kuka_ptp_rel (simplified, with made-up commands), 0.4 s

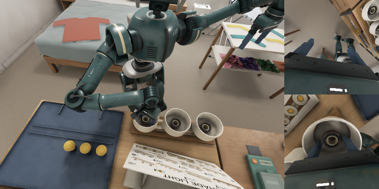R joints 62 53 -66 125 -104 100 131, 362 -198 90, 1 -1 -100, -89 -45 0, 68. L joints 149 63 -112 102 -57 115 -139, 351 332 401, 0 0 -100, 0 -100 0, 110. Torso joints 436. Base. Camera 609 -397 736, -50 31 -81, 45 89 7

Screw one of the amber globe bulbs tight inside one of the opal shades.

R: PTP_REL {A1 1.40, A2 -0.13, A3 1.10, A4 0.33, A5 1.97, A6 1.54, A7 0.47}
L: PTP_REL {A1 -0.01, A2 0.05, A3 -0.01, A4 -0.01, A5 -0.04, A6 0.00, A7 -0.05}
